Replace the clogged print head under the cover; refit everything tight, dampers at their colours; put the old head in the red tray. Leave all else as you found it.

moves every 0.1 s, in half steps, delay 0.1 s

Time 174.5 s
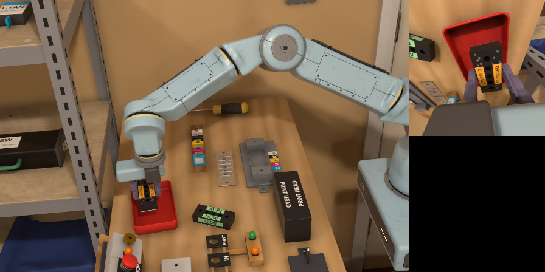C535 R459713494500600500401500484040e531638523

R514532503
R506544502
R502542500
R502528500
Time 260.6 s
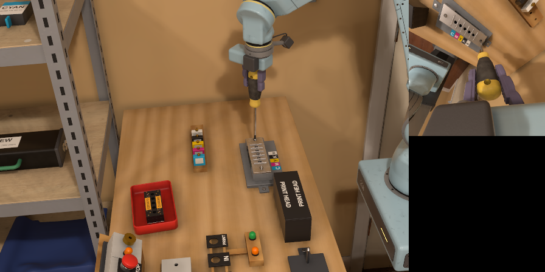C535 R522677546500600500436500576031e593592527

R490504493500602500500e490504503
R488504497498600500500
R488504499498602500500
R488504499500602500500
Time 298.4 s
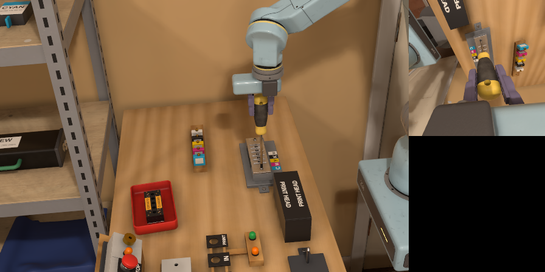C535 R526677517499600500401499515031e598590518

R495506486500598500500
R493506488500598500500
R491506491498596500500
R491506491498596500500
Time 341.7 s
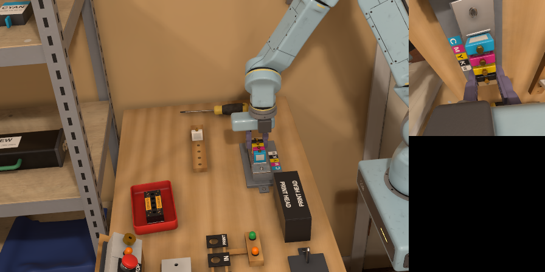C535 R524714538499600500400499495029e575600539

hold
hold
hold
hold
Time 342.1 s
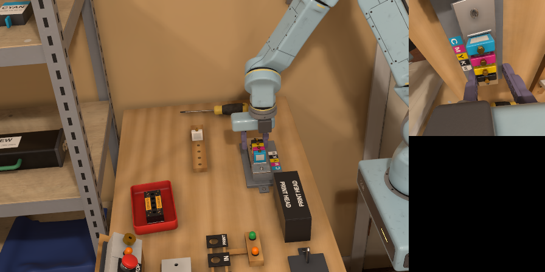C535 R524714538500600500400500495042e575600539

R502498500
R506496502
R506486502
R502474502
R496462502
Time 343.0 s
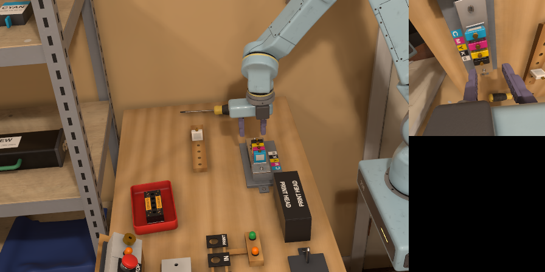C535 R518704542500600500400500495042e577600540

R409506554
R413508554
R413510554
R417512551
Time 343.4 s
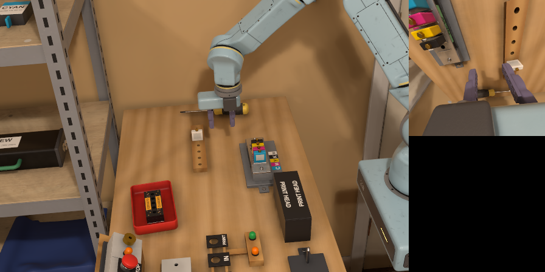C535 R496706555500600500400500495042e564610548

R429516545
R456518527
R483518511
hold
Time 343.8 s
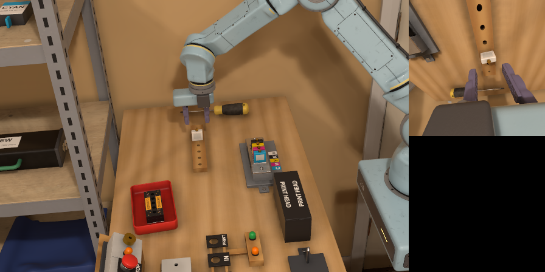C535 R486709561500600500400500495042e556618552

hold
hold
hold
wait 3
R498526500
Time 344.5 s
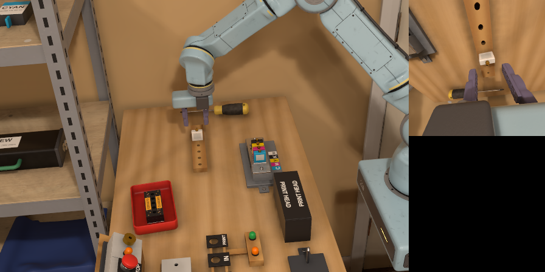C535 R486710561500600500400500495042e556618552

R498550498
R496552498
R492534499
R494518500
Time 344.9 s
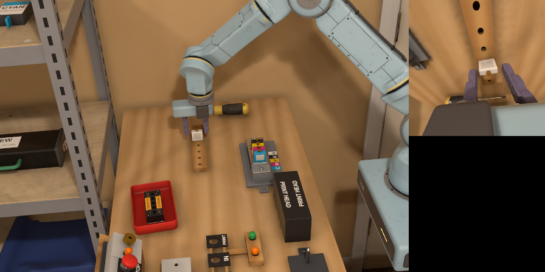C535 R485718561500600500400500494042e552622554

hold
hold
R500500500500500500460
R500500500500500500460
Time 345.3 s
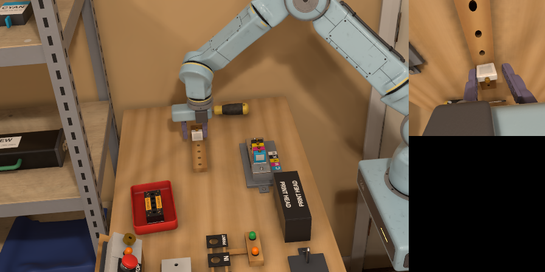C535 R485720561500600500400500495042e551623554

R500500500500500500460
R500500500500500500465
hold
hold
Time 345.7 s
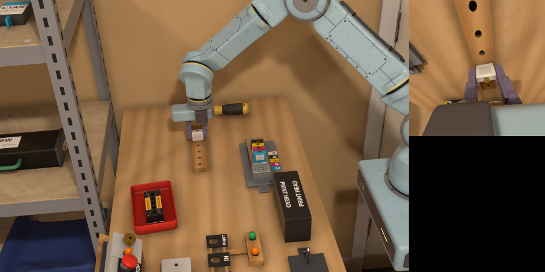C535 R485720561500600500400500495029e551623554

hold
hold
R500484502
R500468502
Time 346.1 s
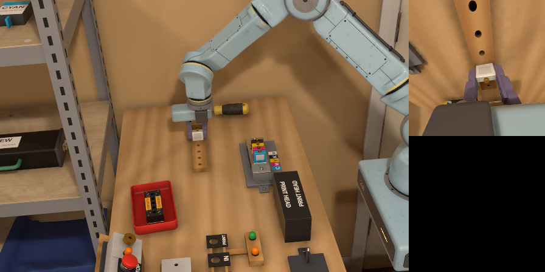C535 R485719561500600500400500494029e552622554

R504450498
R512442493
R541458479
R572480463
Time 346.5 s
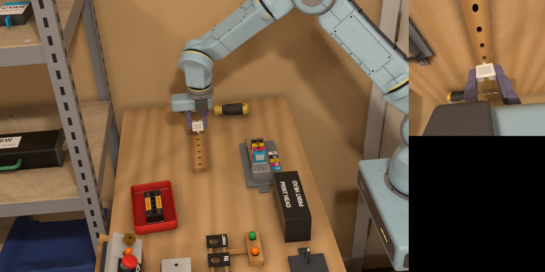C535 R487709560500600500400500495029e558615551

R589492454
R591498456
R591500456
R589500454
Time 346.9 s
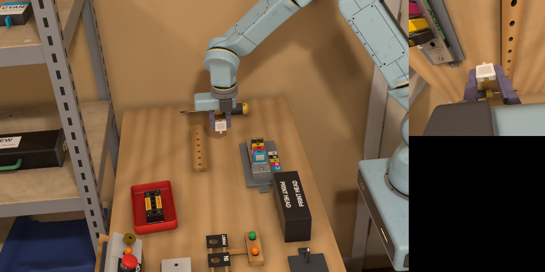C535 R506708551500600500400500494029e571604545

R583500457
R572502465
R545508479
R516510493
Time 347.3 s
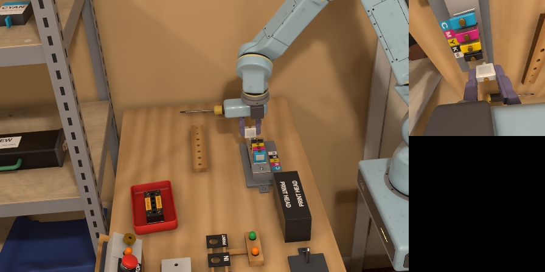C535 R523708542500600500400500494029e579599540

R500508498
R500502500
hold
hold
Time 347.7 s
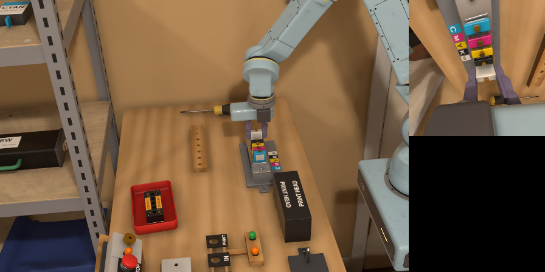C535 R524709542500600500400500495029e579599540

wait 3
R498506498504500500500
R498512496508500501500
R498514496
R500514498502500500500
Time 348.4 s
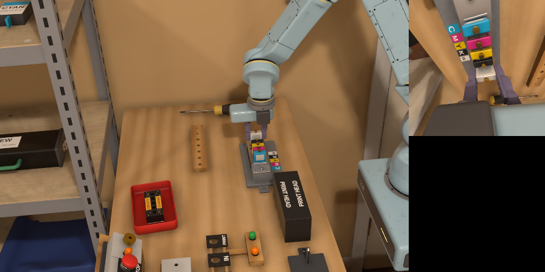C535 R523711541500600504400500495029e577599538

R500516500
R500514500
R500508502496500500500
R498506500492500501500
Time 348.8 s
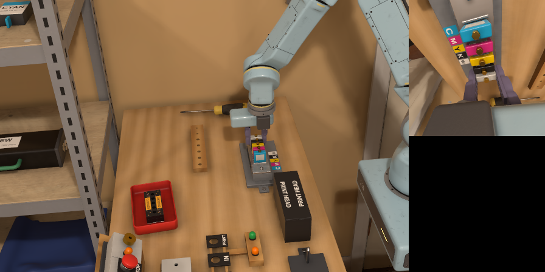C535 R523714542500600503400500495029e575600540

R498502498492500501500
hold
hold
R498508498
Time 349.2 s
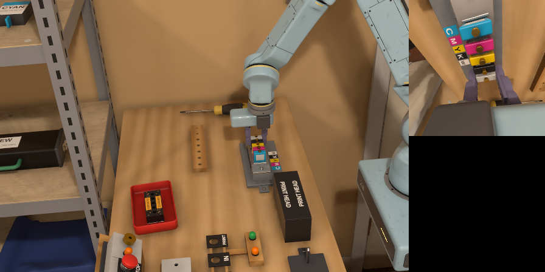C535 R523714542500600500400500495029e575601541

R500518498
R500524498
R500530498
R500532498
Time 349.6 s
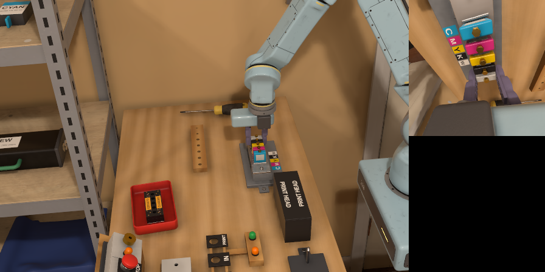C535 R524714542498600500400498495029e575601541

R500528498
R500520498
R500510498
R500502498
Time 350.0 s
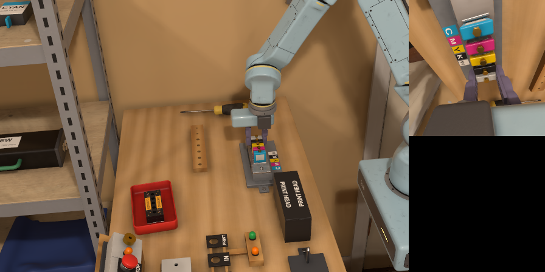C535 R523714542498600500400498495029e576601541

R500498498
hold
hold
R500498498498500498513
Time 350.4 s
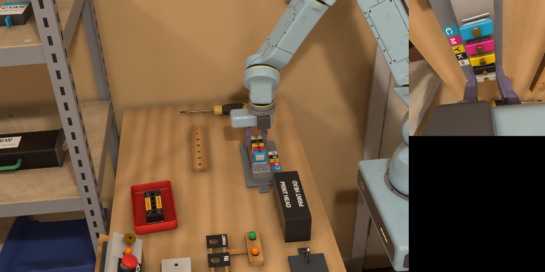C535 R523714542500600501400500495029e575601541

hold
hold
hold
R500498500
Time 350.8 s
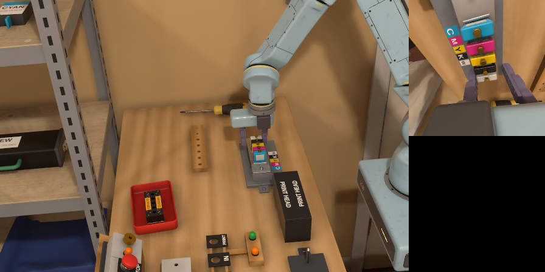C535 R524714542500600500400500495042e575601541

R504498500
R506492502
R504480502
R502466498
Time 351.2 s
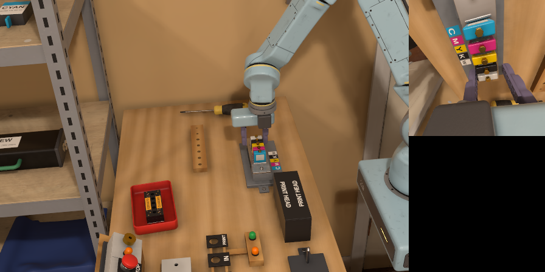C535 R524712542500600500400500495042e578600541

R502458494
R508460475
R519472445
R527484420500500500530
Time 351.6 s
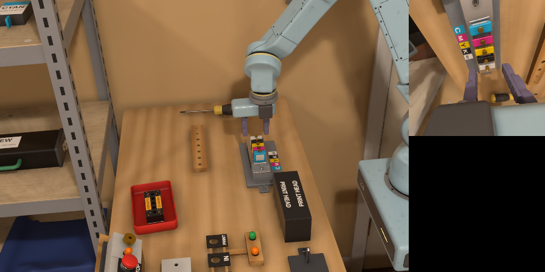C535 R526704538500600500400500495042e584596536

R531492412
R531494412
R531494414
R531494412
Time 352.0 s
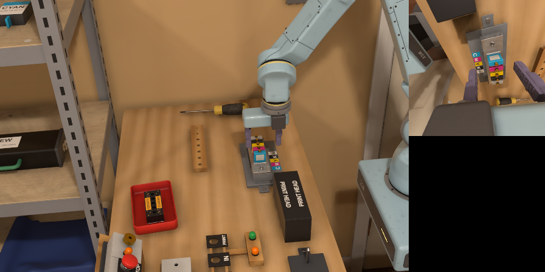C535 R532702519500600500400500495072e589593527

R530494410500502500500
R529494412
R531494414
R529496418
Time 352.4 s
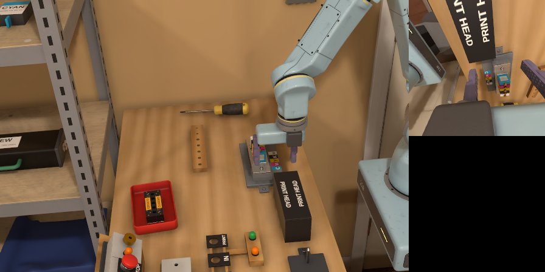C535 R539701500500600500400500495072e592592520

R527500420
R520506439
R510514467
R503514490
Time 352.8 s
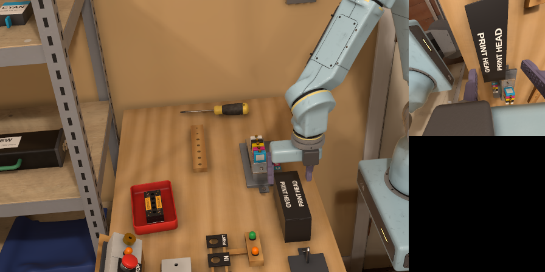C535 R544702485500600500400500495072e590592516

hold
hold
hold
hold
hold
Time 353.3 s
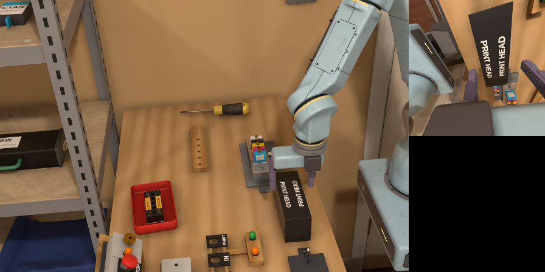C535 R544703484500600500400500495072e590592516

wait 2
R502524500
R502548500
R498552498
R496544498500498500500
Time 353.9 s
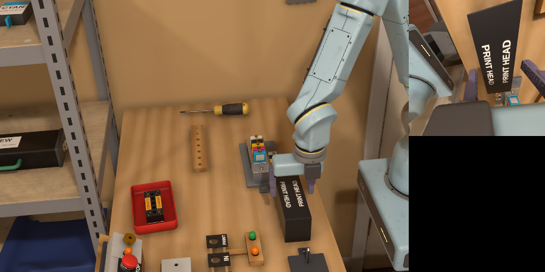C535 R544712484500600500400500495072e582595515

R494534500
R490526501
R494514498
hold
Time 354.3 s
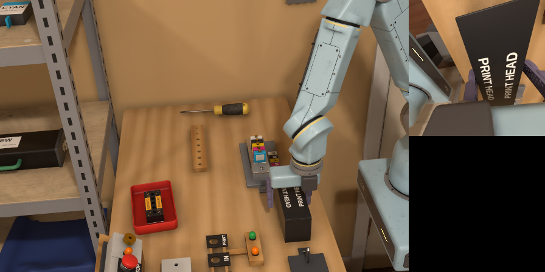C535 R543717484500600500400500495072e576598514

R500500500
R500500502500500500460
R500500500500500500460
R500500500500500500460
R500500500500500500460
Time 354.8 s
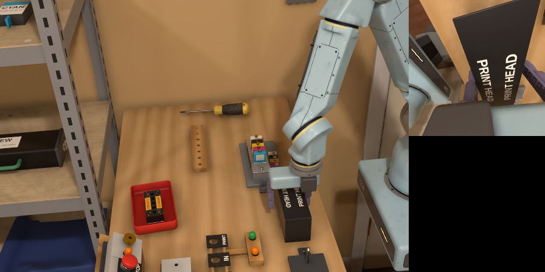C535 R543717484500600500400500495056e576598513

R500500500500500500490
R500500500500500500490
R500500500500500500490
hold
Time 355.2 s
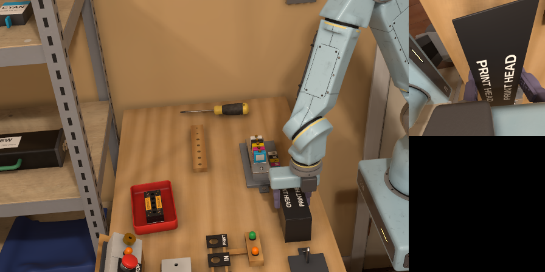C535 R543717484500600500400500495056e576598514

hold
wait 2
R500480500
R498456502
R497436508
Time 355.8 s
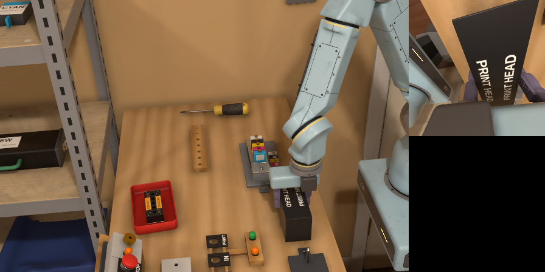C535 R543714484500600500400500495056e580596515

R493428516
R490428531
R487438545
R480460565
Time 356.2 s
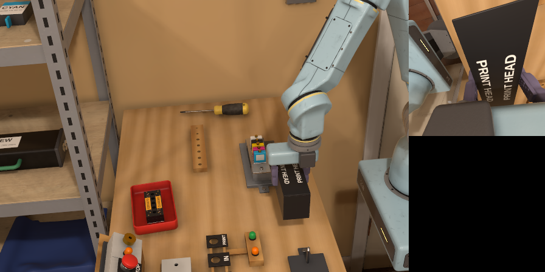C535 R541699489500600500400500495056e594591518

R473478584
R470492596
R470498598
R470502598
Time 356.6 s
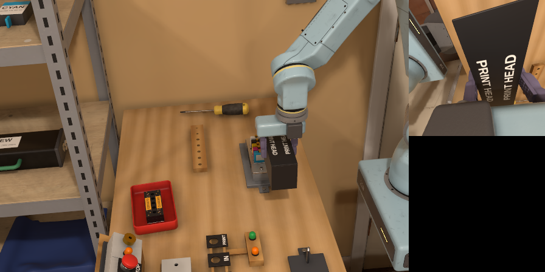C535 R535695508500600499400500495056e595591523

R470502596
R470504596
R475510588
R484524557
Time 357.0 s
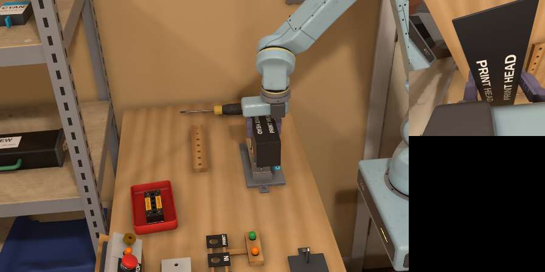C535 R529695528500600499400500495056e590593530

R493536522
R498536502
R500524500
R502512500
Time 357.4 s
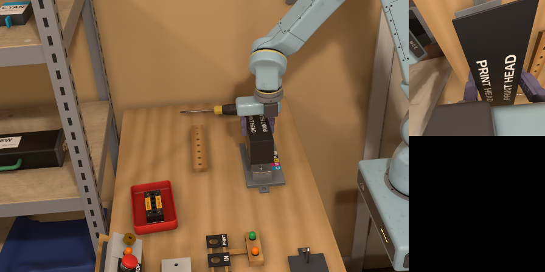C535 R527702534500600500400500495056e585595533

R500504498
R500500498
hold
hold
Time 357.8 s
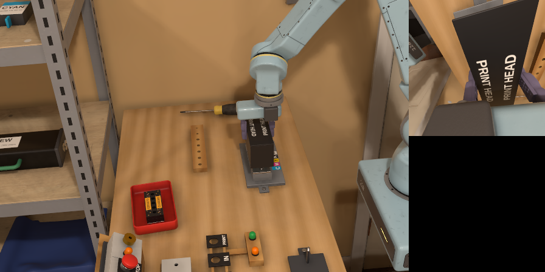C535 R527703534500600500400500495056e585595533

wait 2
R504514496505500512500
R507526492509500523500
R508524494507500518500
R504516498
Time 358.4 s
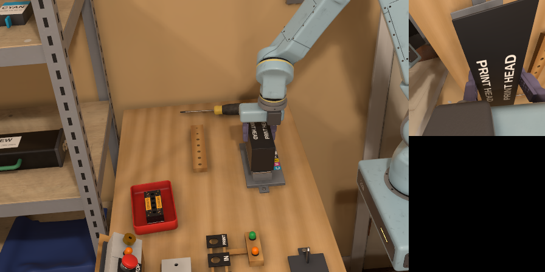C535 R528707533490599504401490495056e586594531

R500510502
R500504504
R500504506494500500500
R500506506490500501500
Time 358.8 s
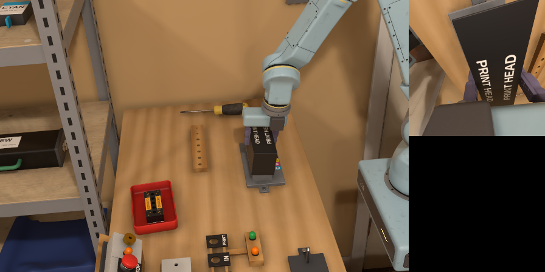C535 R529709533490599504401490495056e585595532

R498504502492500501500
R494502500498500498500
R494500498502500494500
R494502498501500488500
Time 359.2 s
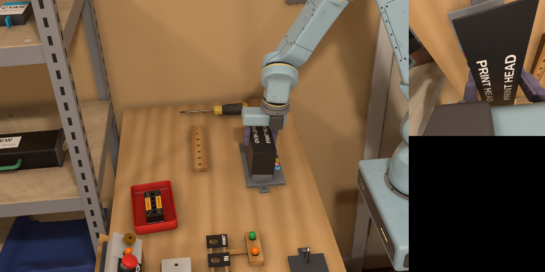C535 R528710534492600499400492495056e583596535

R496508498501500488500
R496514500501500490500
R498516500500500494500
R500514500
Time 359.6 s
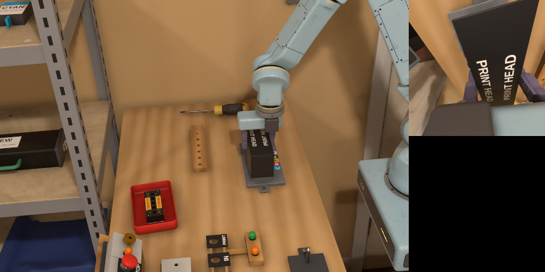C535 R527712534500600500400500495056e578598536

R500512500
R500508500
hold
hold
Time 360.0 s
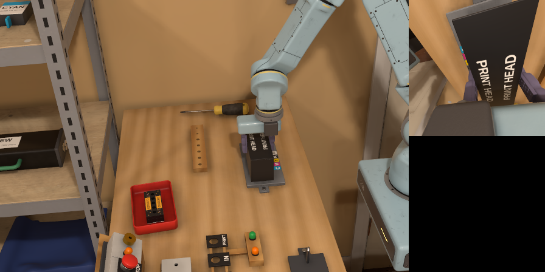C535 R527714534500600500400500495056e577599536

R500510500
R500518500
R500524500
R500528500
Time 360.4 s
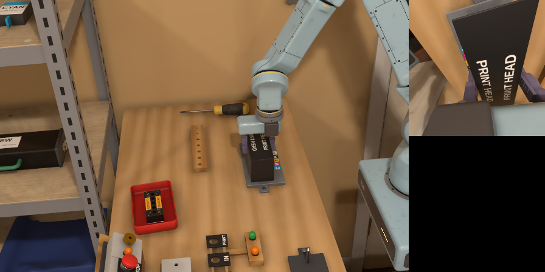C535 R527714534499600500400499495056e577599536

R500530500
R500528500
R500518500
R500508500
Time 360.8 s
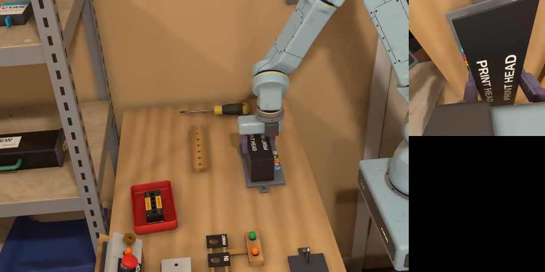C535 R527714534499600500400499495056e577599536

R500502500
R500496500
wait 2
R500496500500500498517
hold
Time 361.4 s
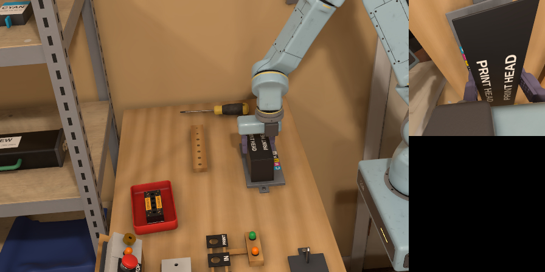C535 R527714534499600500400499495056e577599536

hold
hold
hold
R506498500
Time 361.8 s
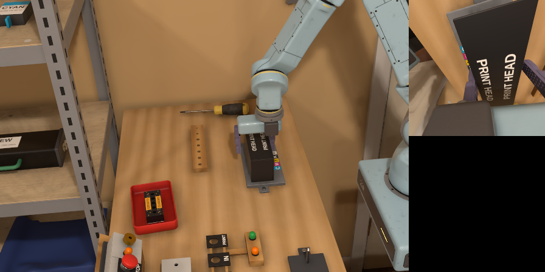C535 R527714534500600500400500495072e577599536

R512496499
R510482499
R504466502
R502448502
